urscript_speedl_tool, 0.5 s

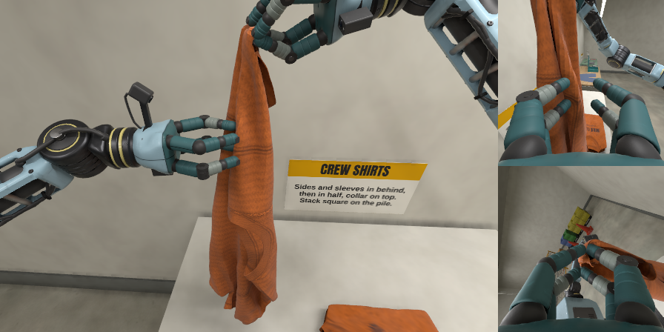R 12 4 345, -97 26 -3, 21 84 51, 0, tips 19 0 129, 19 14 130, -19 4 127, -19 -5 127. L -30 155 316, 100 0 10, 10 0 -100, 32, tips 19 24 131, 19 -23 131, -19 -23 131, -19 23 131. Base. Head 3 32. Camera 1663, 0 53 85, 100 0 0

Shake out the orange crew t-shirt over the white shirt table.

speedl(in_tool([0.000, 0.000, 0.000, 0.00, 0.00, 0.00]), a=5) # right
rq_move(255) # right
set_thumb([0.000, 0.000, 0.000]) # right
set_index([0.000, 0.000, 0.000]) # right
set_middle([0.000, 0.000, 0.000]) # right
set_ring([0.000, 0.000, 0.000]) # right
speedl(in_tool([-0.002, -0.002, 0.013, 0.44, -0.01, 0.00]), a=5) # left
rq_move(182) # left
set_thumb([0.000, 0.000, 0.000]) # left
set_index([0.000, 0.000, 0.000]) # left
set_middle([0.000, 0.000, 0.000]) # left
set_ring([0.000, 0.000, 0.000]) # left
set_base([0.000, 0.000, 0.000])
set_head([0.00, 0.00])
